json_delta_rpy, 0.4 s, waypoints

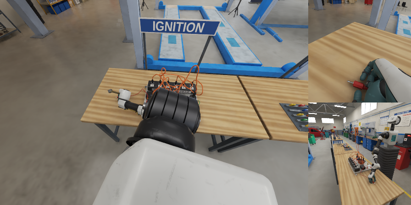R 483 -518 -3, 44 16 -88, 34 -94 0, 13, tips 17 27 106, 17 67 108, 6 43 74, -10 41 66, -21 39 60. Base. Head -73 55. Camera 13 -74 736, 17 -54 -82, -95 -30 0

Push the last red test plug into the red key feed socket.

{"arm": {"position": {"x": -0.7, "y": -0.4, "z": -0.9}, "rotation": {"roll": 0.0, "pitch": 0.1, "yaw": -0.1}, "grip": 0.13, "thumb": {"thumb_x": 0.0, "thumb_y": 1.1, "thumb_z": -0.1}, "index": {"index_x": 0.0, "index_y": -1.1, "index_z": -0.1}, "middle": {"middle_x": 0.0, "middle_y": 0.0, "middle_z": -0.1}, "little": {"little_x": 0.3, "little_y": 0.0, "little_z": 0.1}}, "base": {"forward": 0.2, "left": -0.6, "turn_left": 0.0}, "head": {"pan": 0.5, "tilt": 0.0}}
